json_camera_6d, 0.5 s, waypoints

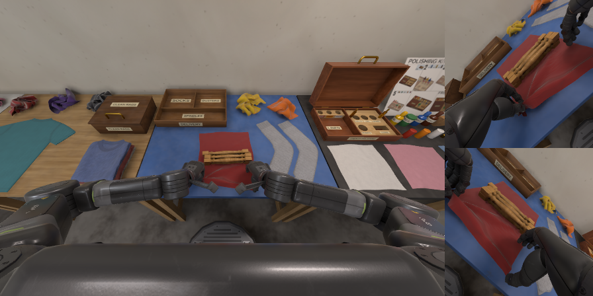R 123 133 622, 0 57 82, -16 -81 57, 73, tips 15 3 124, 21 91 126, 4 91 125, -12 91 121, -28 92 108. L -95 132 627, 0 58 81, -18 80 -57, 0, tips 18 -47 125, 21 -61 126, 3 -46 125, -13 -47 122, -27 -49 109. Base. Head 0 54. Camera 623, 0 -58 -82
{"right": {"position": [0.123, 0.133, 0.622], "rotation": [-0.986, 0.137, -0.090, -0.164, -0.808, 0.566], "gripper": 0.073, "thumb": [0.015, 0.003, 0.124], "index": [0.021, 0.091, 0.126], "middle": [0.004, 0.091, 0.125], "ring": [-0.012, 0.091, 0.121], "little": [-0.028, 0.092, 0.108]}, "left": {"position": [-0.095, 0.132, 0.627], "rotation": [0.983, 0.147, -0.109, -0.183, 0.799, -0.573], "gripper": 0.000, "thumb": [0.018, -0.047, 0.125], "index": [0.021, -0.061, 0.126], "middle": [0.003, -0.046, 0.125], "ring": [-0.013, -0.047, 0.122], "little": [-0.027, -0.049, 0.109]}, "base": [0.000, 0.000, 0.000], "head": [0.000, 0.951]}

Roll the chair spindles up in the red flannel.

{"right": {"position": [0.123, 0.132, 0.623], "rotation": [-0.986, 0.137, -0.090, -0.164, -0.807, 0.567], "gripper": 0.073, "thumb": [0.015, 0.003, 0.124], "index": [0.021, 0.091, 0.126], "middle": [0.004, 0.091, 0.125], "ring": [-0.012, 0.091, 0.121], "little": [-0.028, 0.093, 0.108]}, "left": {"position": [-0.095, 0.132, 0.627], "rotation": [0.983, 0.147, -0.109, -0.183, 0.799, -0.573], "gripper": 0.000, "thumb": [0.017, -0.068, 0.116], "index": [0.020, -0.046, 0.122], "middle": [0.004, -0.042, 0.122], "ring": [-0.013, -0.048, 0.122], "little": [-0.027, -0.049, 0.109]}, "base": [0.000, 0.000, 0.000], "head": [0.000, 0.950]}
